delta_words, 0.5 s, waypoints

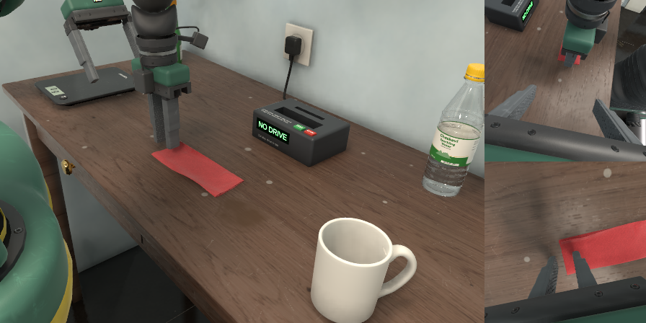R -127 379 714, 4 100 -5, 71 -6 -71, 28. L -231 284 816, 39 83 -40, -71 -1 -71, 100. Base. Camera 405, 2 51 86, 100 -4 0

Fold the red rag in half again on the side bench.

R down 1 away 1 tipaway 0 L right 1 away 1 B500500500
